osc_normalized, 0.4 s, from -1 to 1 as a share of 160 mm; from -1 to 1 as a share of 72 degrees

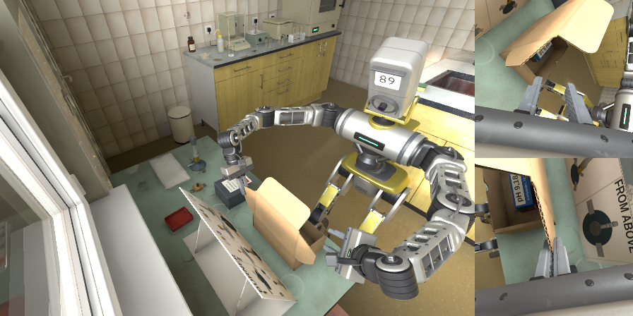R 573 -193 163, 2 44 -90, 100 -5 0, 2. L 553 153 236, -30 -73 -62, -67 -30 68, 36. Base. Camera 962 297 831, -46 -62 -63, -78 62 -4

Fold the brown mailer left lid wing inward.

[0.000, 0.000, 0.000, 0.000, 0.000, 0.000, 1.00, 0.155, 0.031, -0.111, 0.119, -0.359, -0.270, 0.29, 0.000, 0.000, 0.000]
